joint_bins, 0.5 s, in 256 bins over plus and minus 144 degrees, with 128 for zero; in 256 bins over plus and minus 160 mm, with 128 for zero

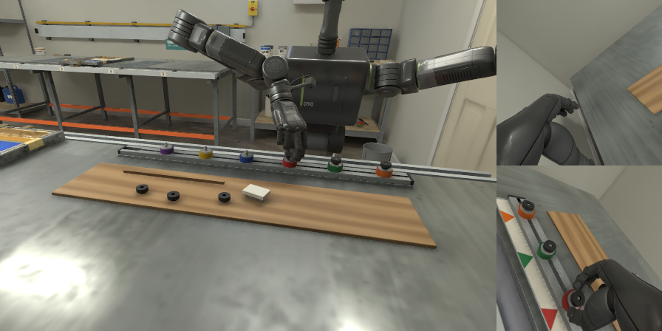R joints 138 39 -119 127 -108 50 -115, 470 -74 45, 0 -1 -100, 86 51 0, 30, tips 15 24 124, 24 70 126, 7 70 125, -10 41 65, -21 39 59. L joints 137 60 -71 85 87 -105 24, 504 383 333, 0 0 -100, -100 0 0, 96, tips 15 12 123, 21 -106 124, 4 -106 125, -13 -107 122, -28 -104 102. Torso joints 132. Base. Camera 1186 -51 337, -89 -17 -42, -20 98 2

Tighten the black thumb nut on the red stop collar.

127 131 128 124 144 121 96 80 128 128 128 128 128 128 128 128 128 128 127 128 128 128 128 128 128 128 128 128 128 128 255 128 128 128 128 128 128 128 128 128 128 128 128 128 128 128 127 128 128 128
